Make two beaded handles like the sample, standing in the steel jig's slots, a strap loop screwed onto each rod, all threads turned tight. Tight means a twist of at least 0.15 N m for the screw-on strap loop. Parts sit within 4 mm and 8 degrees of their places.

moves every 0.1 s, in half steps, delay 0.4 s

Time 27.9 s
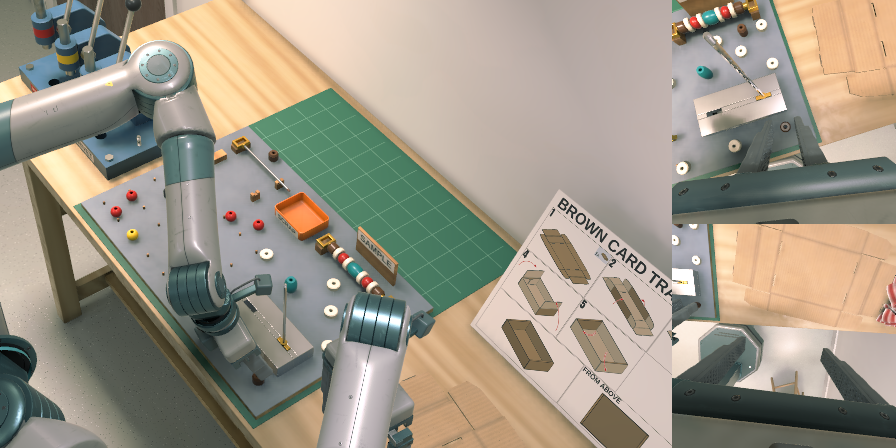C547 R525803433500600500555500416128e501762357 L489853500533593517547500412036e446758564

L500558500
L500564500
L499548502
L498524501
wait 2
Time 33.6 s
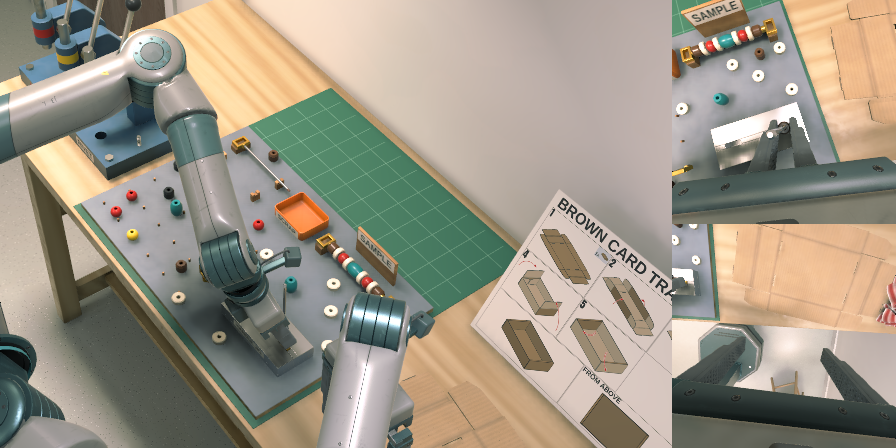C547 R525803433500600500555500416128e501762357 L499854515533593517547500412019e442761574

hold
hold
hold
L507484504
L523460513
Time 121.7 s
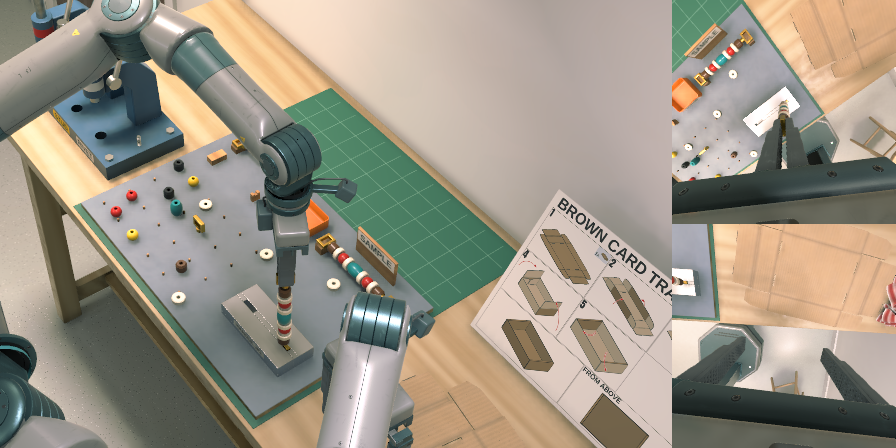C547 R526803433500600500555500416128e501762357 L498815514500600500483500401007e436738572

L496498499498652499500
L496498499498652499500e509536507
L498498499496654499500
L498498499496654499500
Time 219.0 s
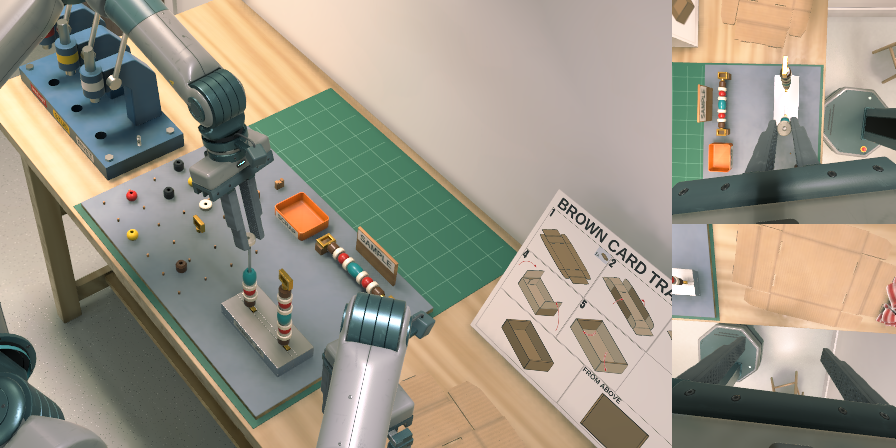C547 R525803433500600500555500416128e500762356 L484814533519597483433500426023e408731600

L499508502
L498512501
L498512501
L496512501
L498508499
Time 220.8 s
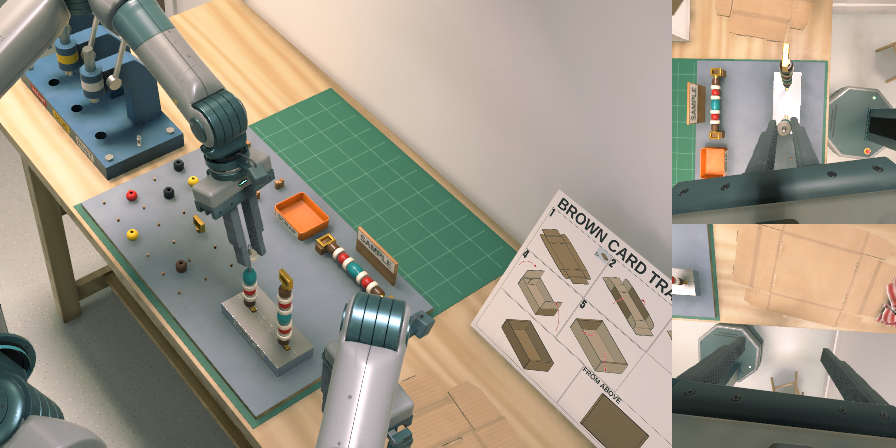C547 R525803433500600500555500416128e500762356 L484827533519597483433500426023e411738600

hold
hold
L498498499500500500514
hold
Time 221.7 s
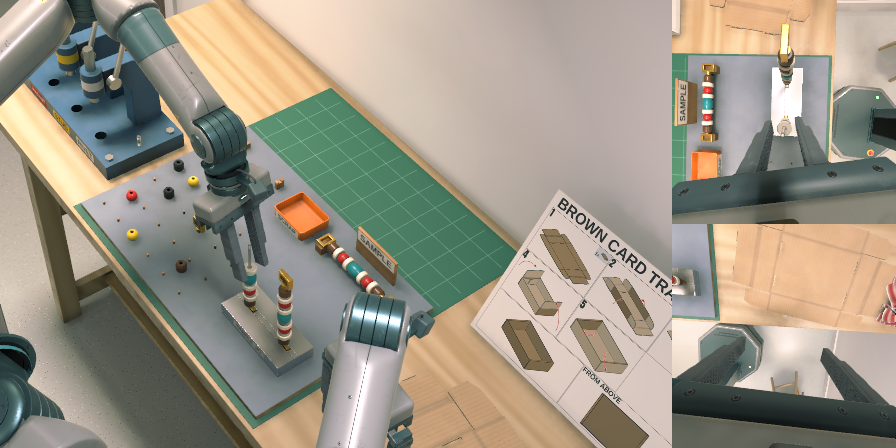C547 R525803433500600500555500416128e500762356 L484833533519597483433500426037e412740600

L429488570500498500500
L414498588500496500500e400502564
L407512599500494500500e388514569
L405524603500492500500e385520564
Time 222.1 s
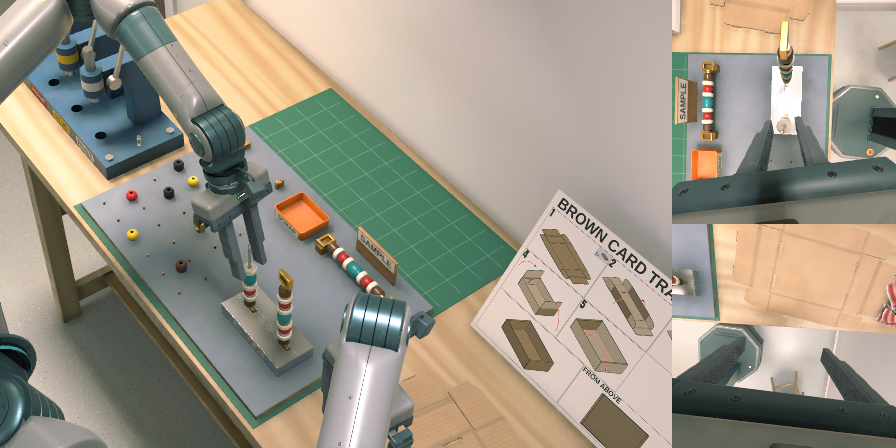C547 R526803433500600500555500416128e500762356 L480832537519597483433500426037e409740603

L407532603500492500500e382532561
L407538603499490502500e381536555
L407540603499490502500e379542550
L407542603499490502500e376544543
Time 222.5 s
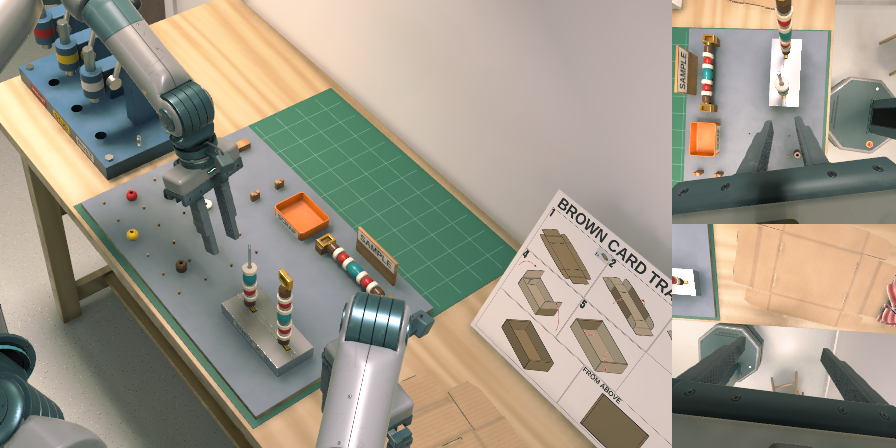C547 R525803433500600500555500416128e500762356 L465834553520596483436500424037e391741614

L407542603500490500500
L409542604502490501500
L410542602502490501500
L410542602502490501500e367572515
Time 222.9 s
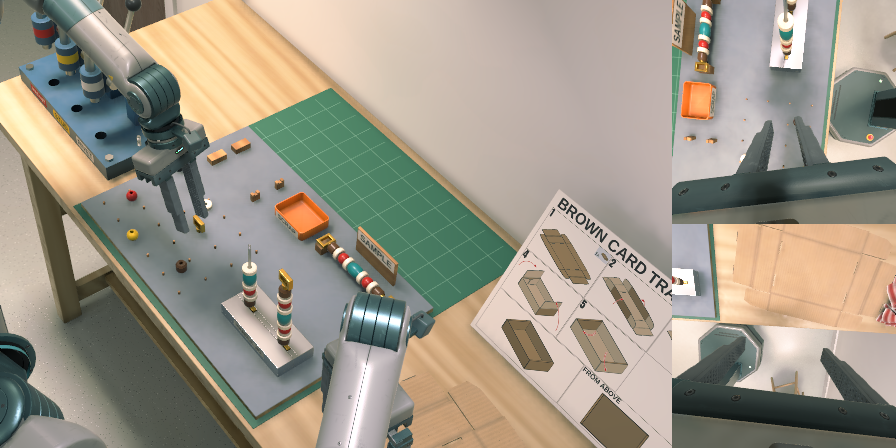C547 R525803433500600500555500416128e500762356 L452839567521596484439500421037e370747622

L410542600500492500500e372570506
L413540598499492502500e382562499
L425534585e402542494
L440526568e425530492
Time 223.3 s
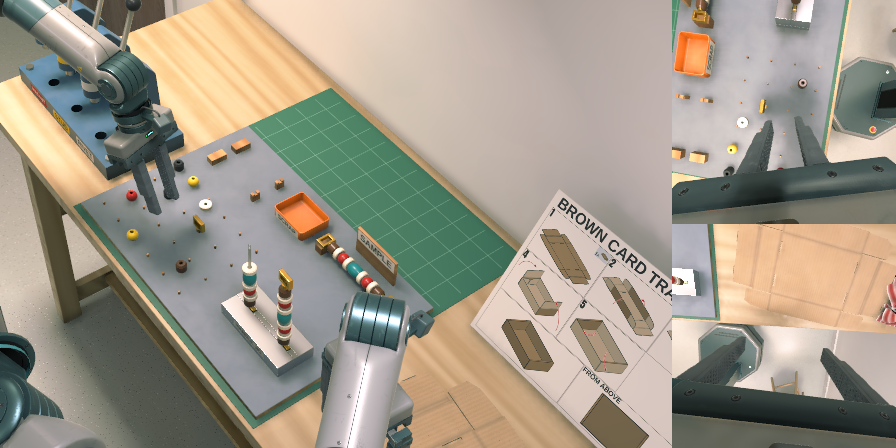C547 R525803433500600500555500416128e500762356 L436847586522596485444500417037e348757627

L462516541e456516494
hold
hold
hold
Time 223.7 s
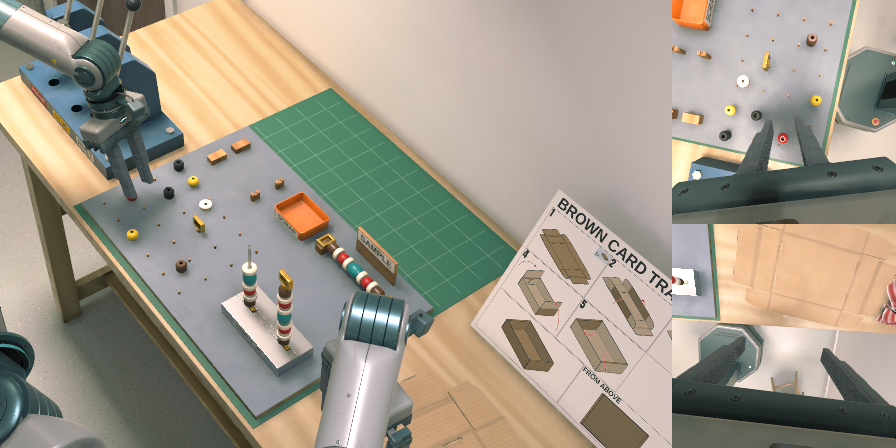C547 R525803433500600500555500416128e500762356 L425853599522596485447499415037e329766626

hold
hold
hold
L501498498
hold
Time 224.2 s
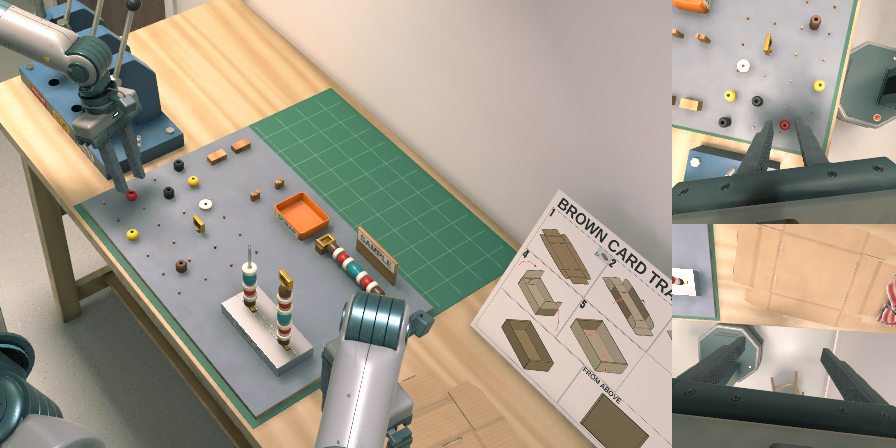C547 R525803433500600500555500416128e501762356 L422854601522597486447499415037e327767625

hold
L499498498
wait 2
L498528499
L498556499e511526505
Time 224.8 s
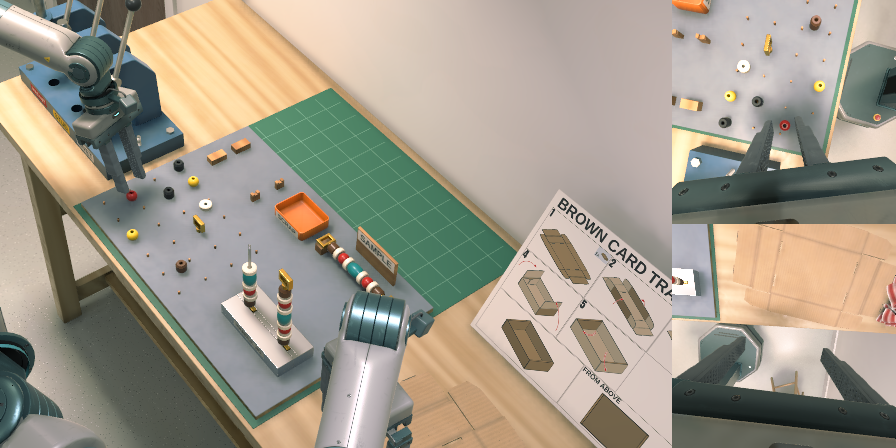C547 R525803433500600500555500416128e501762356 L423854601522597486447499415037e327766625

L498564499e513530506
L498548499e507526504
hold
L498508499502500499500
hold
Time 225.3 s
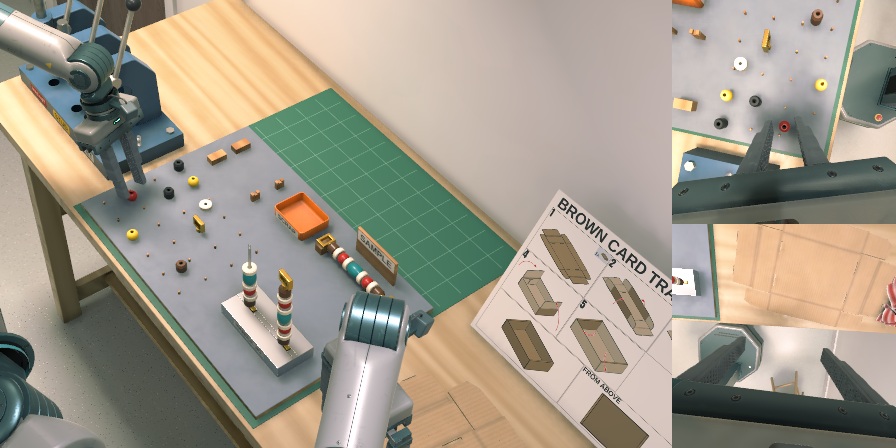C547 R525803433500600500555500416128e500762356 L423860601522597486447499415037e328769626

hold
hold
L498500499500500500463
hold
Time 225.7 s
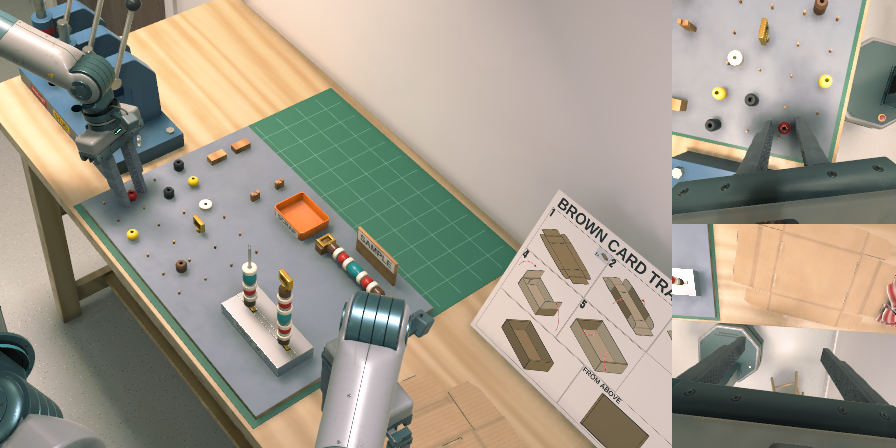C547 R525803433500600500555500416128e500762356 L423863601522597486447500415037e328771626

hold
hold
L499492498
L499468498
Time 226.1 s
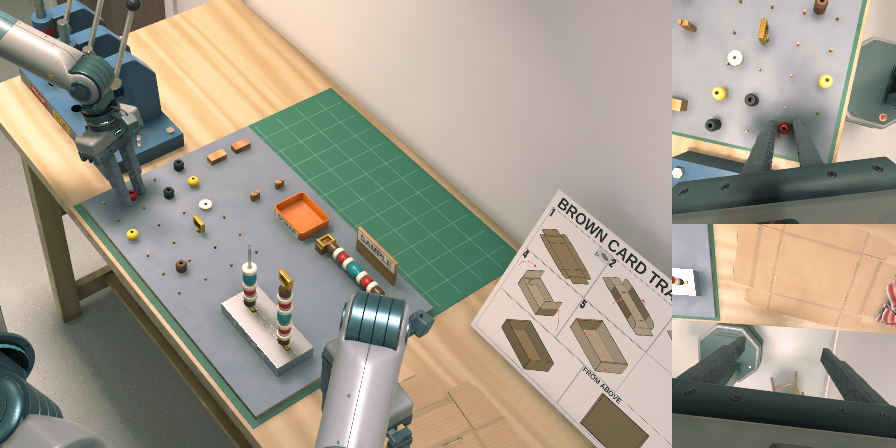C547 R525803433500600500555500416128e500762356 L423864601522597486447500415020e329771626

L504438495
L516412480
L532400459
L552402438e567450506
L567412423e590440506
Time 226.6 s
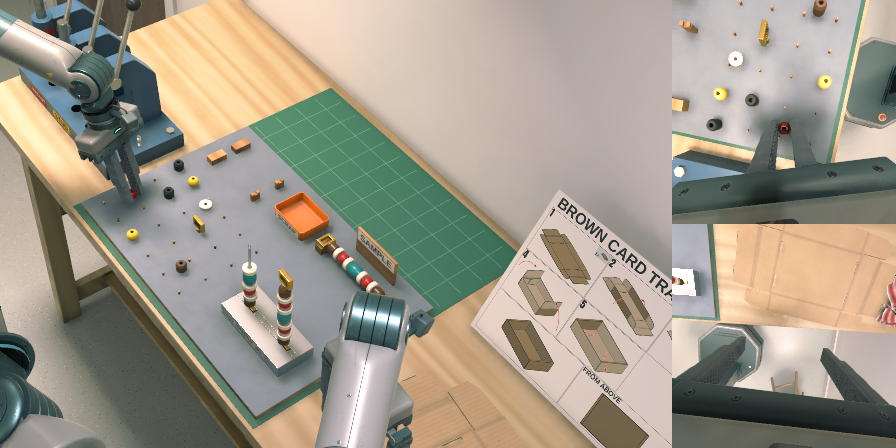C547 R525803433500600500555500416128e500762356 L423858601522597486447500415020e328770626

L576424413
L579432408
L580438404
L581444402e626446485
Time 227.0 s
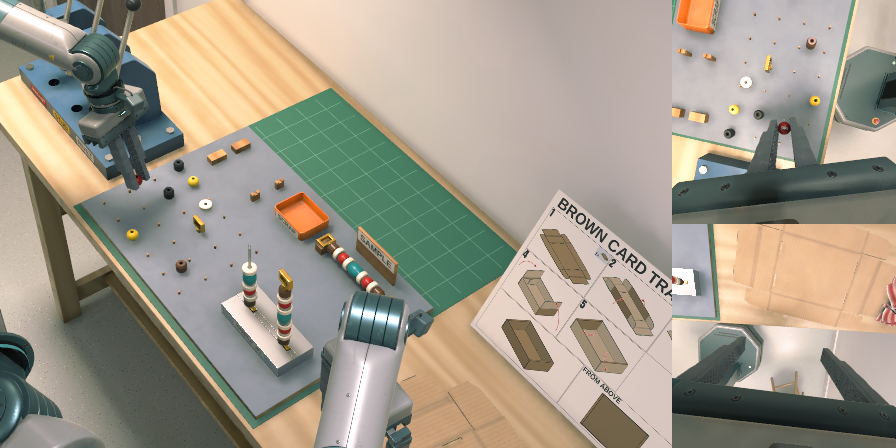C547 R525803433500600500555500416128e501762356 L430844593522597487447501415020e335763627

L583446401e629444477
L583448401e626444470
L583448401e627448462
L585448401e622450457
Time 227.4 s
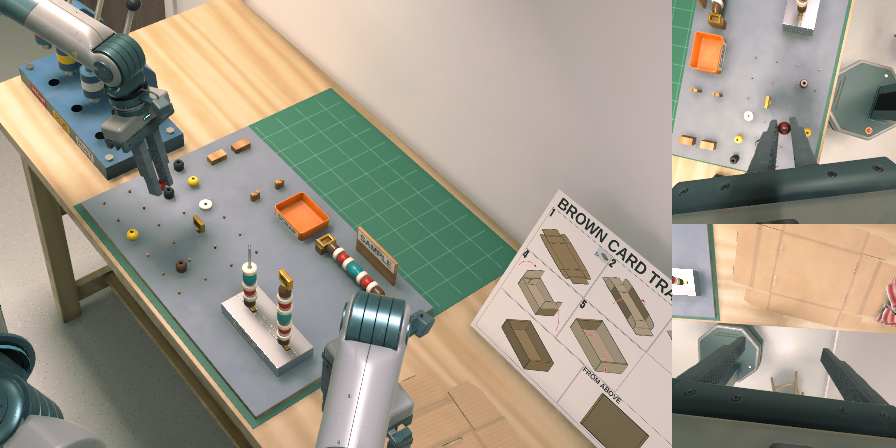C547 R525803433500600500555500416128e501762357 L444834578522597487447500415020e355754626

L585448401e620454450
L585446403e615456444
L583448402e610458439
L583448402e605462435
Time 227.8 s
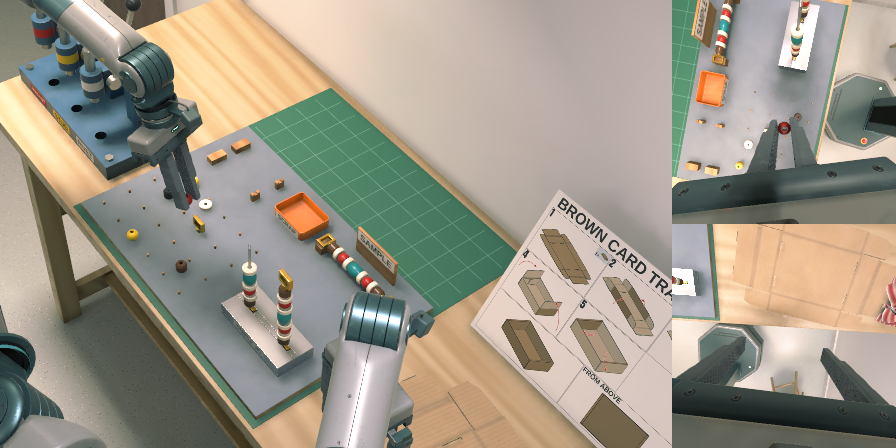C547 R525803433500600500555500416128e500762356 L460825560521597487447500415020e376745620

L577454407e600468432
L571462416e588474435
L553480436
L537498456
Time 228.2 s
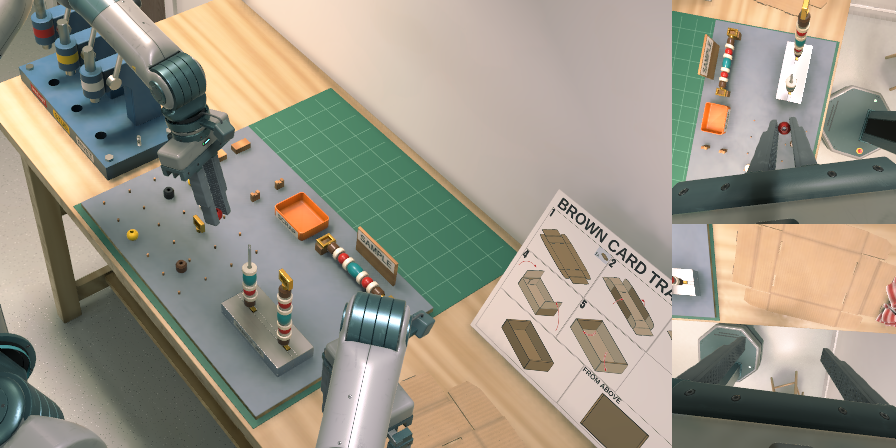C547 R525803433500600500555500416128e500762356 L472817546521597487447500415020e395737610

L518508478
L507506491
hold
hold
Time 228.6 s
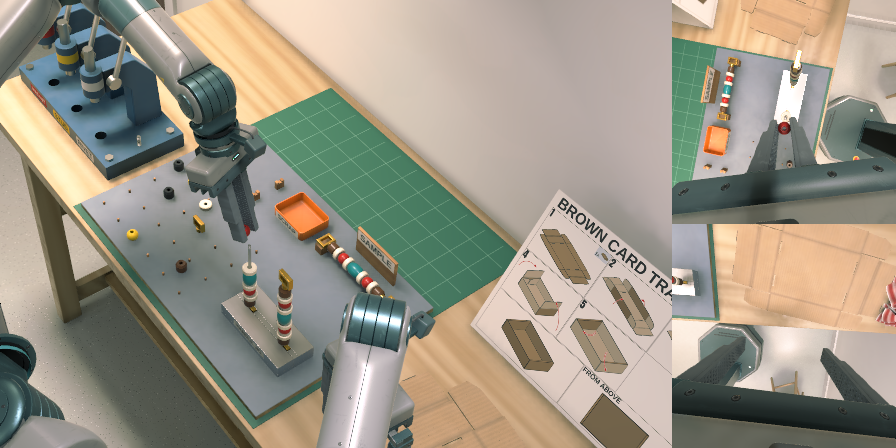C547 R526803433500600500555500416128e500762356 L483813533521597487447500415020e407733601

hold
hold
hold
L495500503
hold
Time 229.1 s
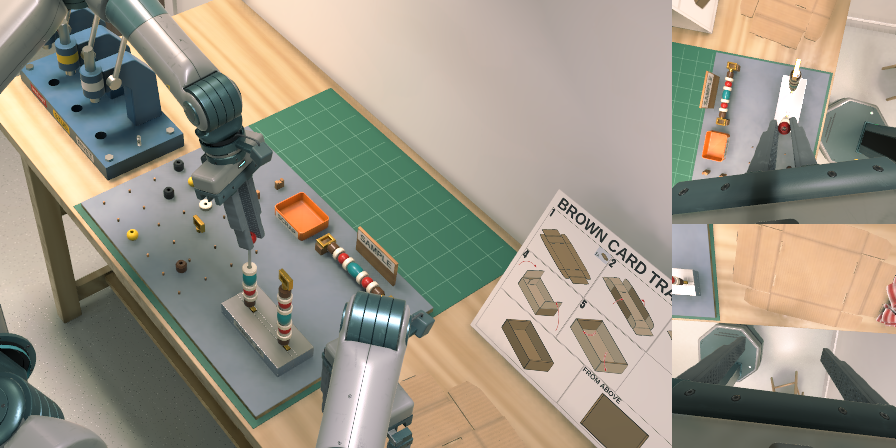C547 R525803433500600500555500416128e500762356 L484814533522597486447500415020e409734600

hold
hold
hold
L498500501
L498504501
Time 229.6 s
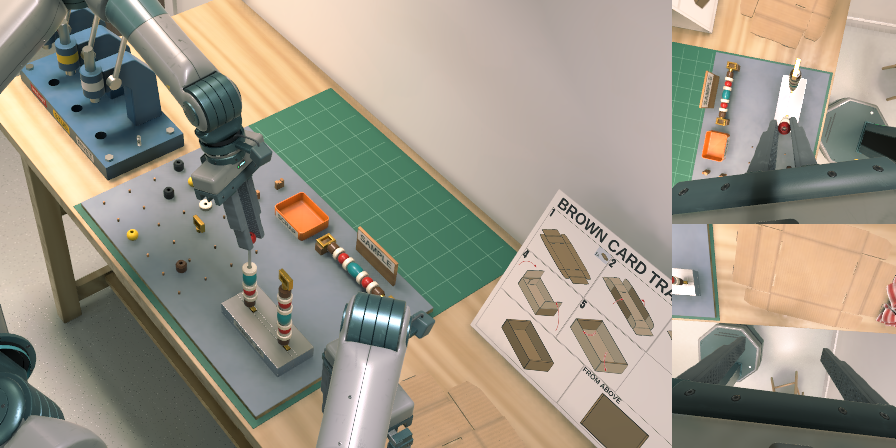C547 R525803433500600500555500416128e500762356 L484814533522597486447500415020e408734601

L498508501
L498510501
L496512501
L496512499
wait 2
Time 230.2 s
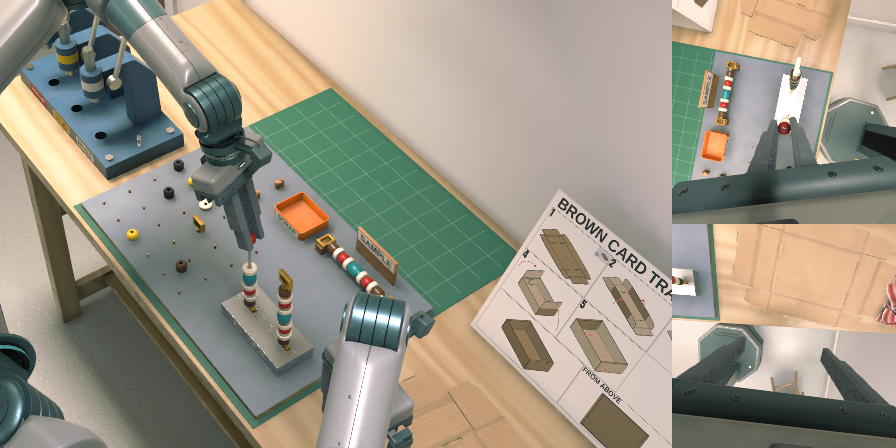C547 R525803433500600500555500416128e500762356 L484816533522597486447500415020e409735601

hold
L498526501
L498554501
L498572501
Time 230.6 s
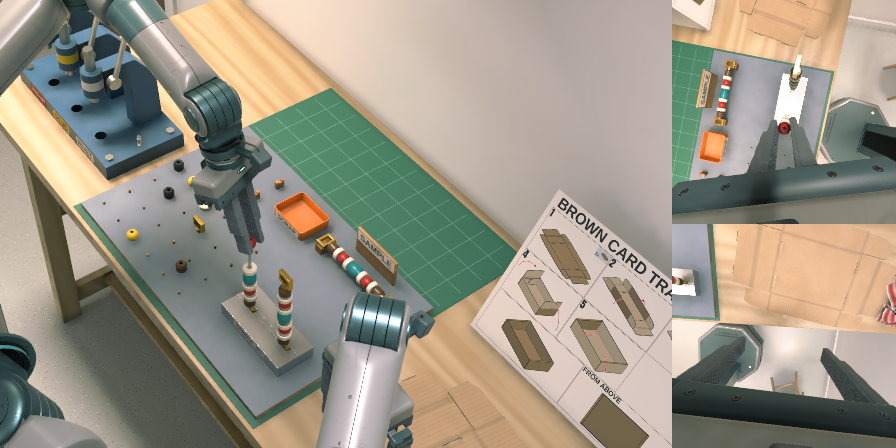C547 R525803433500600500555500416128e500762356 L484817533522597486447500415020e409736601

L498568501
L498544501
hold
hold
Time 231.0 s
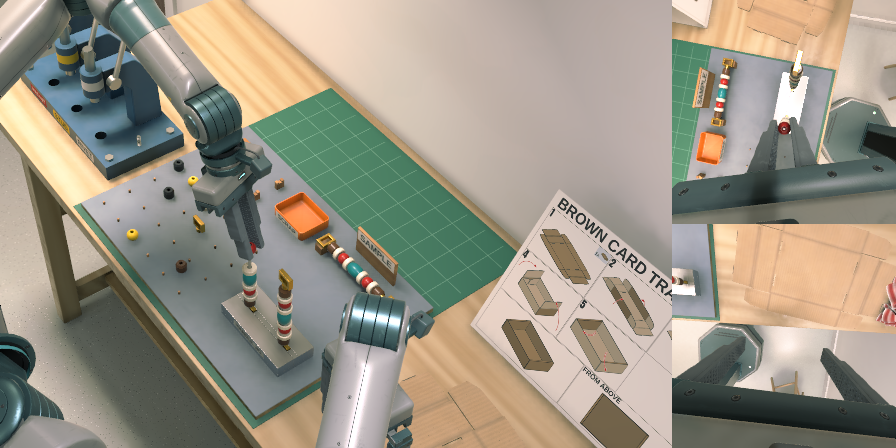C547 R525803433500600500555500416128e500762356 L484824533522597486447500415020e411739601

L496500499
hold
hold
L498498501500500500514
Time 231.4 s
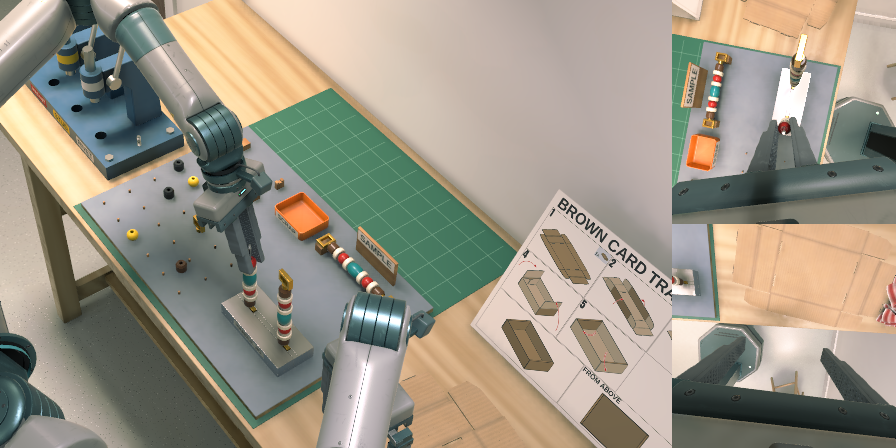C547 R525803433500600500555500416128e500762356 L484830533522597486447500415020e412743602

hold
hold
hold
L485494508e488494507
L465486522e468488518
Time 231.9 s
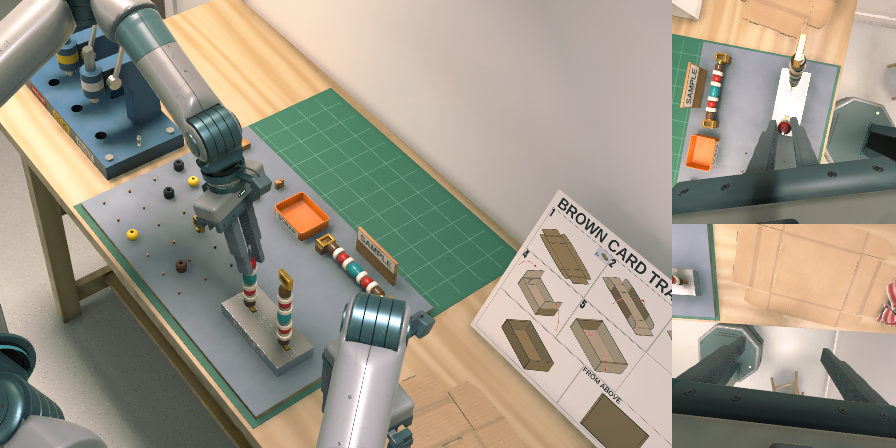C547 R525803433500600500555500416128e500762356 L484830533522597486447500415034e412743602

L446486545500502500500e442492538
L435496569500506500500e423508555
L437514593500514500500e412528565
L444530607500524500500e409546566
L452542613500530500503e413556561
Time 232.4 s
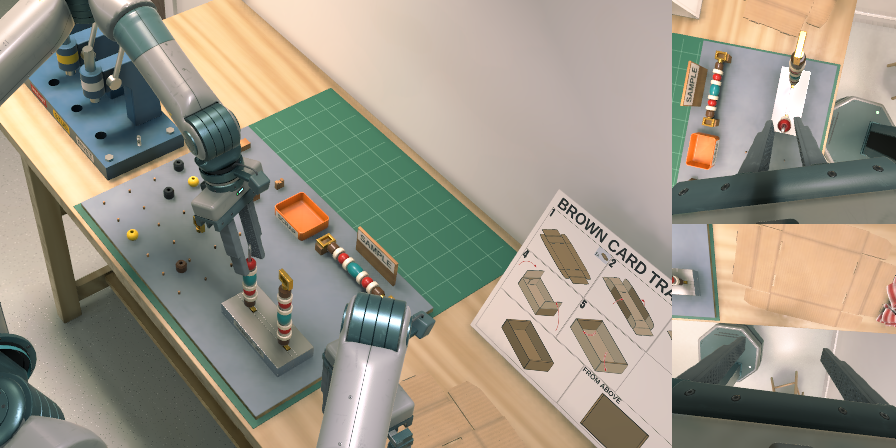C547 R526803433500600500555500416128e500762356 L480828536522597486447500416034e408741604

L460550616500534500500e416562556
L464554617500534500504e423560547
L464556617500534500500
L466556617500534500500
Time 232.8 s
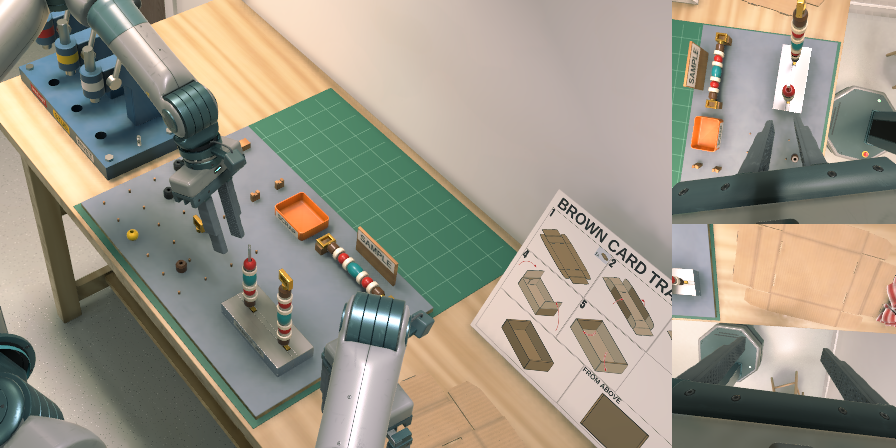C547 R525803433500600500555500416128e500762356 L471832552521597484438500422035e392747615

L464556617500534500500
L464556617500534500500
L466554615502530501500
L469548604502524501500e466534511
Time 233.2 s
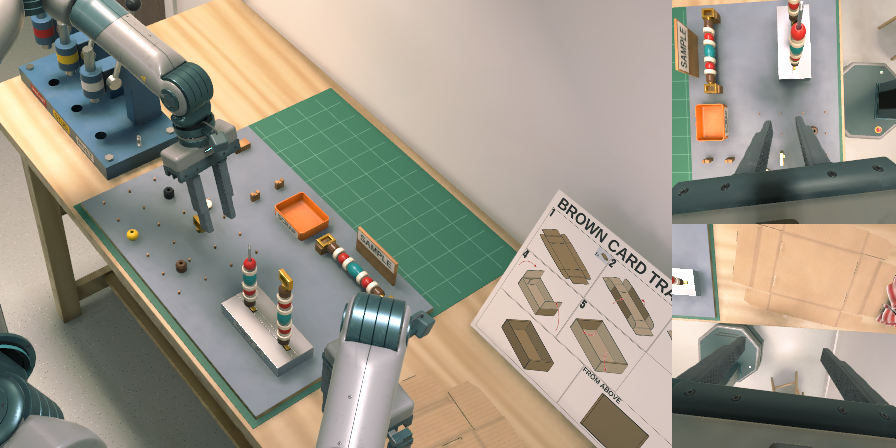C547 R525803433500600500555500416128e500762356 L466840569518596480425500434039e379757622

L476540587
L481528561502508501500
hold
hold
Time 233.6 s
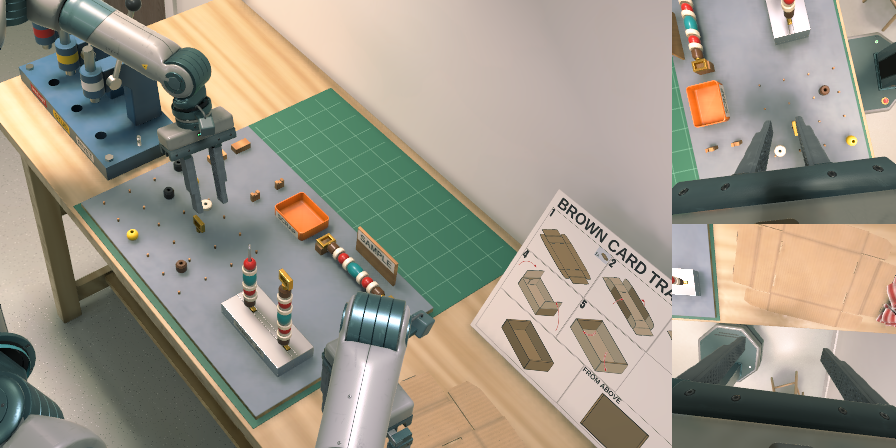C547 R525803433500600500555500416128e500762356 L460850590513596477413500450039e371765626

L497500503
hold
hold
L500528500
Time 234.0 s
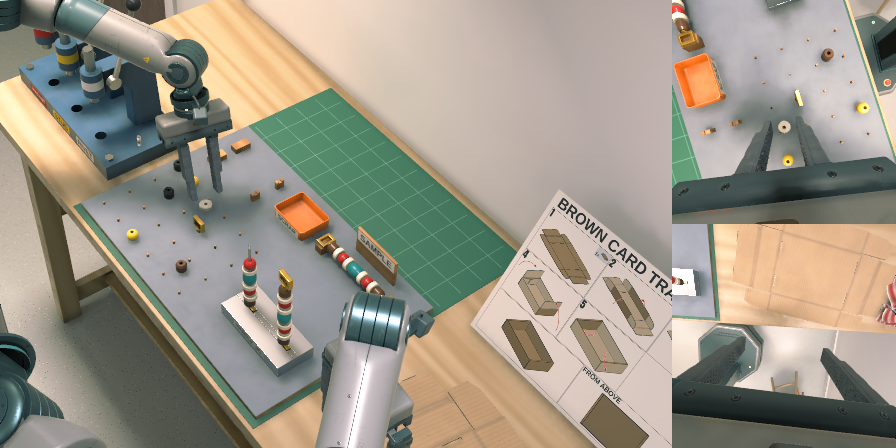C547 R525803433500600500555500416128e500762356 L458854598512597477412500453039e368767626

L501554498
L501562498
L501546498
L500524500
L498508499
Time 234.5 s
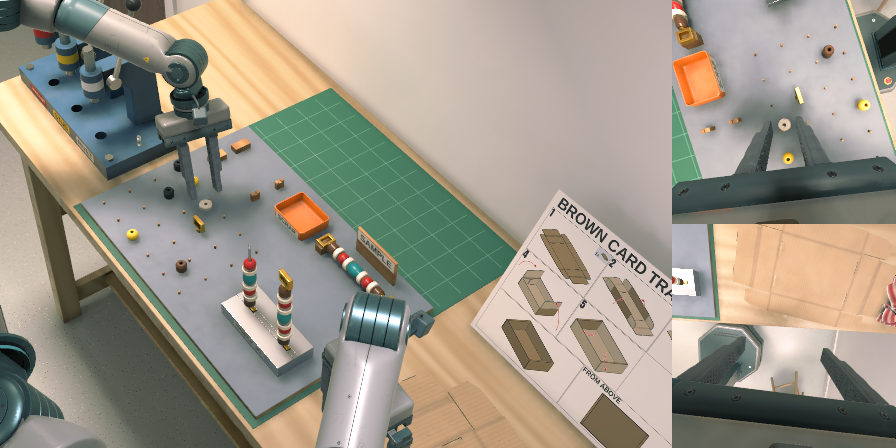C547 R525803433500600500555500416128e500762356 L458856598512597477412500453039e369769626

hold
hold
L498498499501500498461
hold
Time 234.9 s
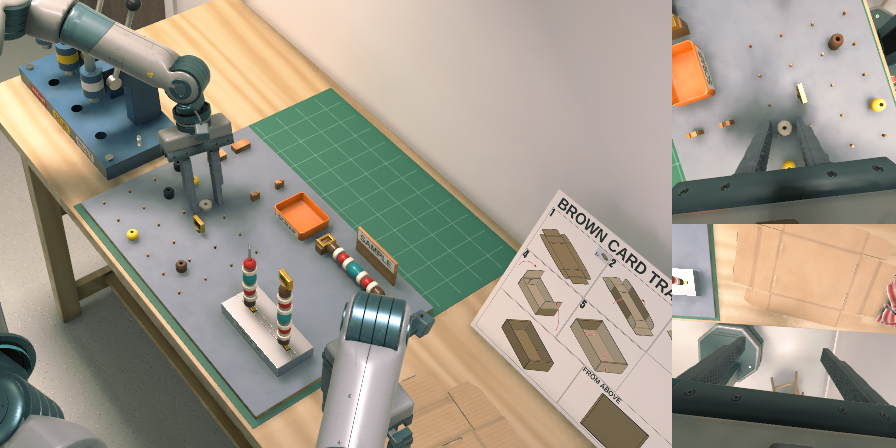C547 R525803433500600500555500416128e500762356 L458864598512597477412500453039e370772626

hold
hold
L498482499
L499452498
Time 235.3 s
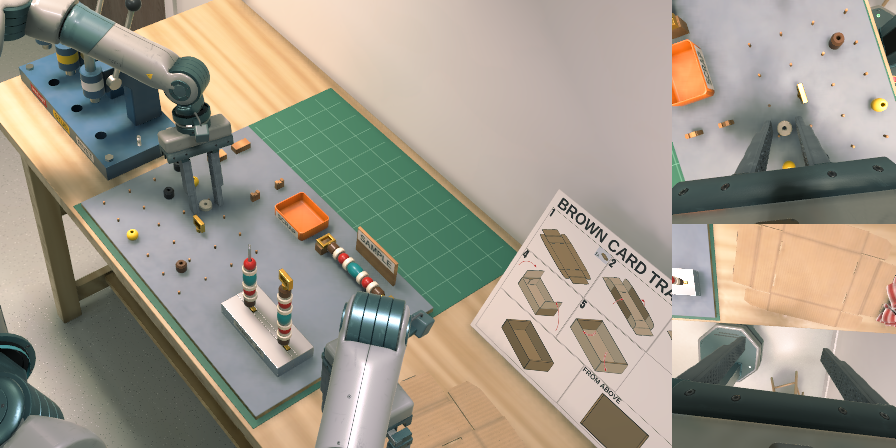C547 R525803433500600500555500416128e500762356 L458864598513597477412501453023e370772626

L504420485e503460497
L513398462e512446493
L522392435e530442488
L530396413e544442483
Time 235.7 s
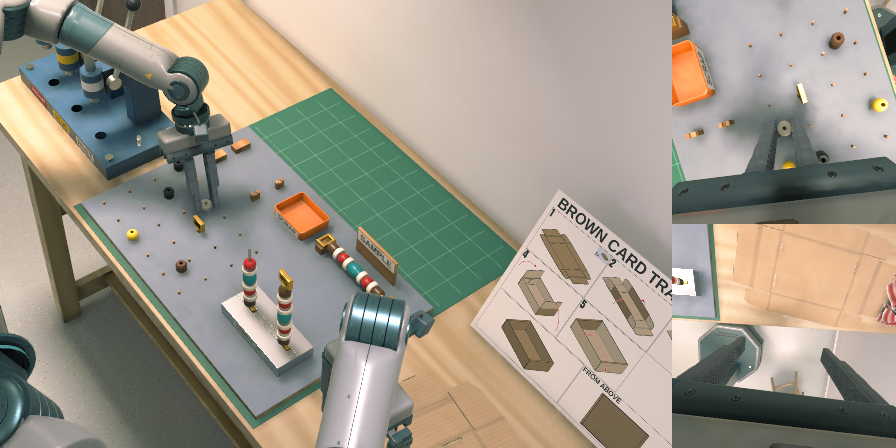C547 R525803433500600500555500416128e500762356 L458862598513597477412501453023e369771627

L536406400e558446479
L540414391498500501500e568446473
L542422385
L541428383
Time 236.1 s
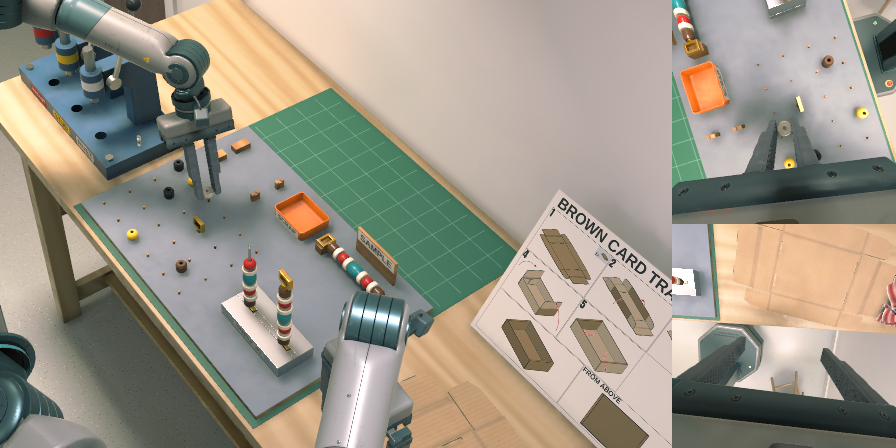C547 R525803433500600500555500416128e500762356 L461845589513597478412501453023e372762625

L541432381
L544432379
L544432379e585450447
L544432379e585448440
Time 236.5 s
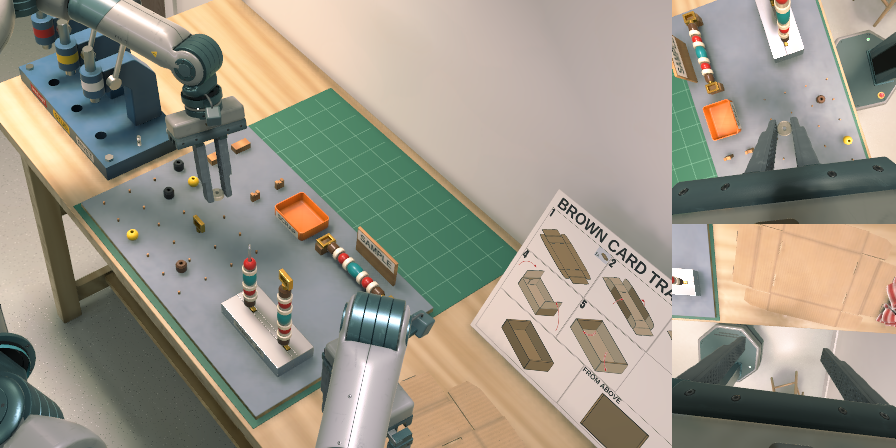C547 R525803433500600500555500416128e500762356 L469832571512597477412500453023e383753620

L542436383e580448437
L538442390
L532458407
L522482434
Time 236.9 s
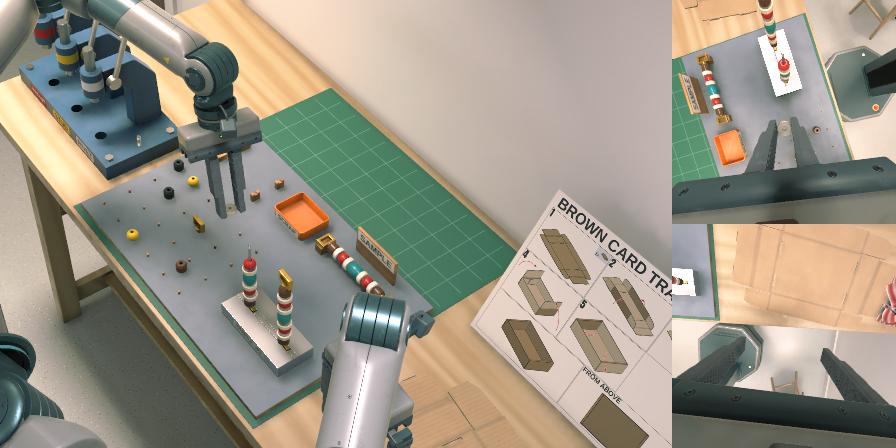C547 R525803433500600500555500416128e500762356 L475822554512597477412500453023e397744612

L513500460
hold
L500502494
hold
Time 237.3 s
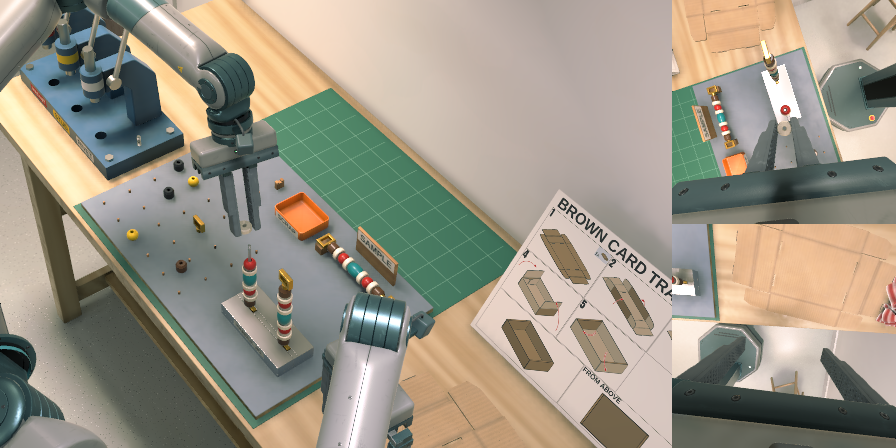C547 R526803433500600500555500416128e501762356 L483814535512597477412500453023e408738603

hold
hold
L496502499
L496506499
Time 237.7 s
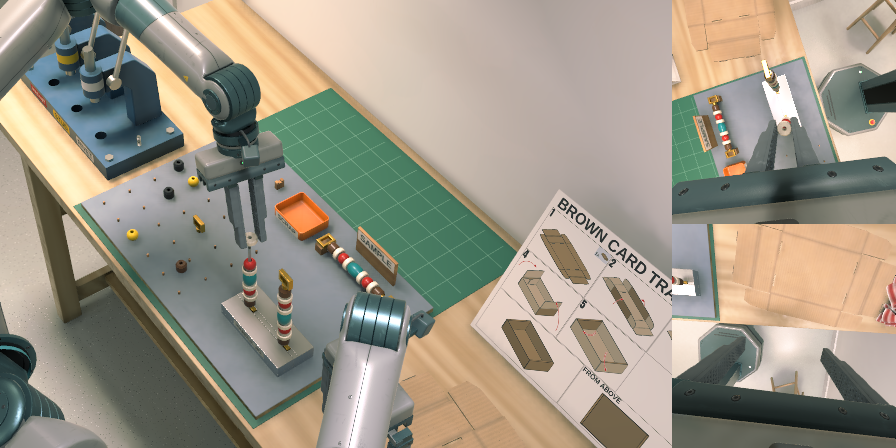C547 R525803433500600500555500416128e501762357 L484814533512596477412500453023e409738602

L496510499
L496512499
L496512499
L496512499
hold
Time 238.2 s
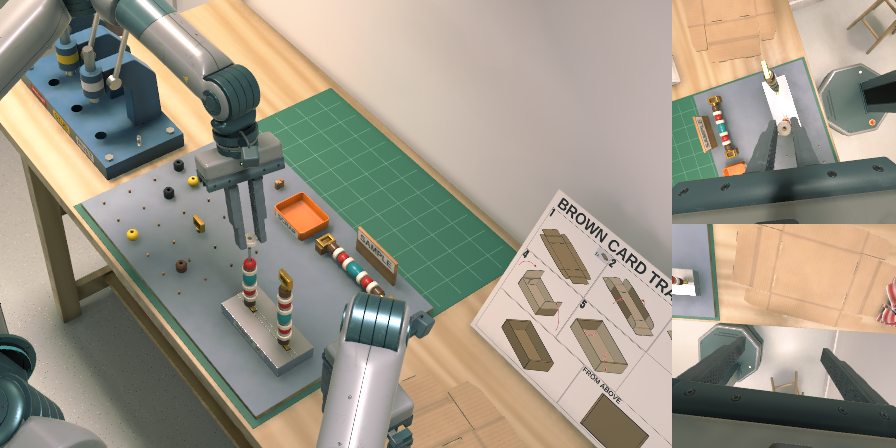C547 R525803433500600500555500416128e500762356 L484815533512596477412500453023e410739602

hold
hold
hold
L498516501
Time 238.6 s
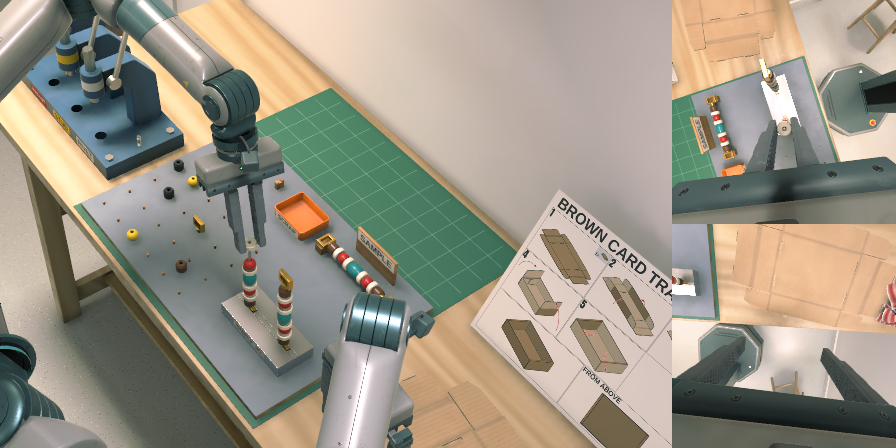C547 R525803433500600500555500416128e500762356 L483817532512596477412500453023e410740602

L498534501
L497544503
L497542503
L498526501
L498514501501500498500
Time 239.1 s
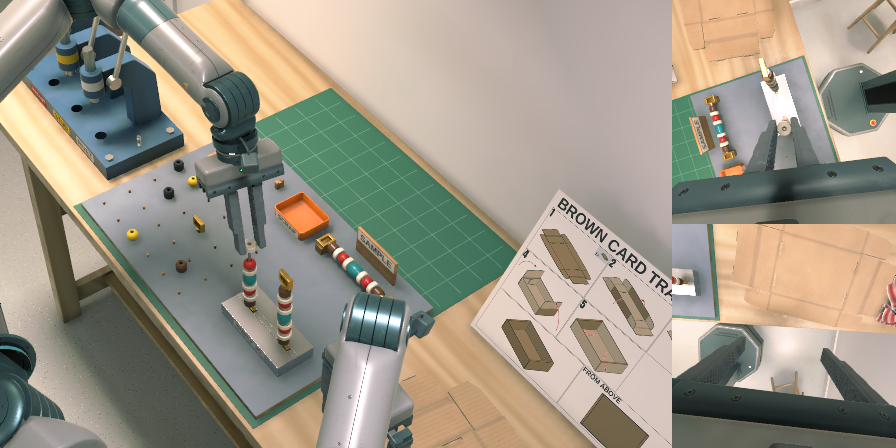C547 R525803433500600500555500416128e500762356 L483820532512596477412500453023e411741602

hold
hold
hold
L498498501500500500514
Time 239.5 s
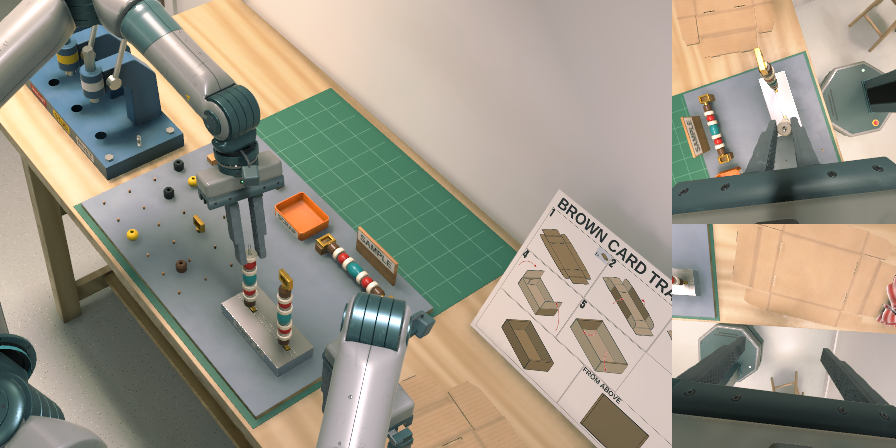C547 R525803433500600500555500416128e500762356 L484825533512596477412500453023e411744603

hold
hold
hold
L495496503
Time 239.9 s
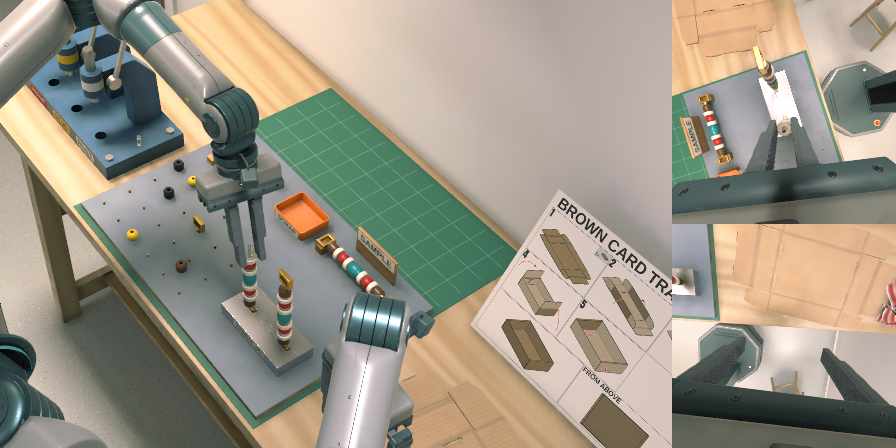C547 R525803433500600500555500416128e500762356 L484826533513596477412500453023e411744603

L483488524
L468482549500504500500e457496530
L450490567500516500500e440506544
L439504572500530500500
L435522563500540500500
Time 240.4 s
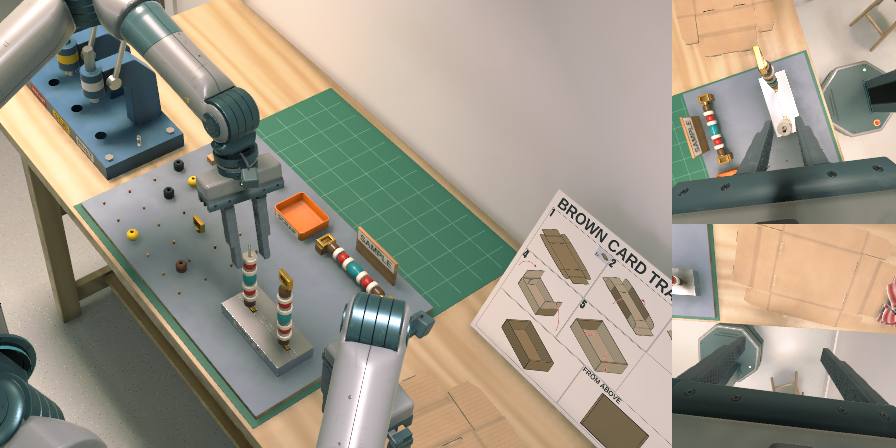C547 R526803433500600500555500416128e500762356 L483825533513597477412500453037e411744603

L440534552500546500500
L443542540500548500500
L445548535501548502497
L444550530501548502497
